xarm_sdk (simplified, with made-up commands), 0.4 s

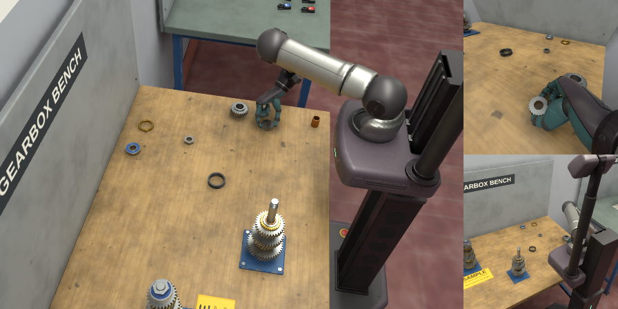R 346 -243 17, -15 56 -82, 97 25 0, 25, tips 15 19 124, 16 74 125, 6 44 69, -10 40 61, -21 40 56. Base. Camera 389 967 1236, 4 -65 -76, -99 -14 6
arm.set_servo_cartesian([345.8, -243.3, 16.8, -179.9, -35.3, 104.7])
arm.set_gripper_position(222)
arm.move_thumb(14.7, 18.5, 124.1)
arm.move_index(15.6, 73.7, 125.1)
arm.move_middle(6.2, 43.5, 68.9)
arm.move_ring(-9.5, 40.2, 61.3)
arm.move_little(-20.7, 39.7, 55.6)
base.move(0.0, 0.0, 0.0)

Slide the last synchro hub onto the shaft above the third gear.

arm.set_servo_cartesian([341.7, -203.9, 64.4, -180.0, -35.2, 106.7])
arm.set_gripper_position(90)
arm.move_thumb(16.1, 33.6, 121.4)
arm.move_index(17.2, 59.4, 122.3)
arm.move_middle(6.2, 43.5, 65.4)
arm.move_ring(-9.5, 40.7, 57.9)
arm.move_little(-20.6, 39.5, 52.5)
